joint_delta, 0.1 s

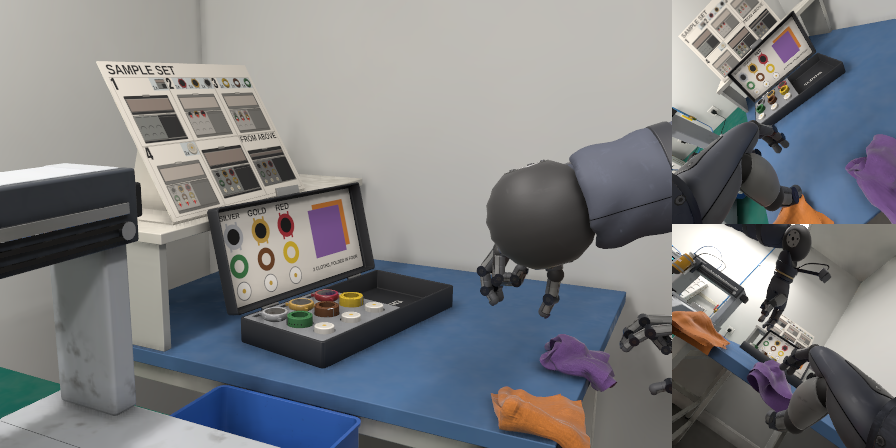R joints -8 37 -55 108 -106 -36 124, 392 -55 17, 73 37 -57, 51 26 82, 62, tips 15 9 124, 24 86 125, 7 86 125, -10 40 66, -22 39 60. L joints 66 37 -86 119 27 -89 89, 512 102 126, 8 1 -100, -99 -12 -9, 57, tips 15 -11 124, 24 -82 125, 7 -82 125, -10 -40 66, -22 -39 59. Torso joints 767. Base. Camera 27 961 432, 69 -70 -20, -71 -70 0

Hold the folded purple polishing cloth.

R514468499476506507487509t500495500i500504500m500504500r500500500l500500500 L500501500500500501500501t500500500i500500500m500500500r500500500l500500500 B500500500
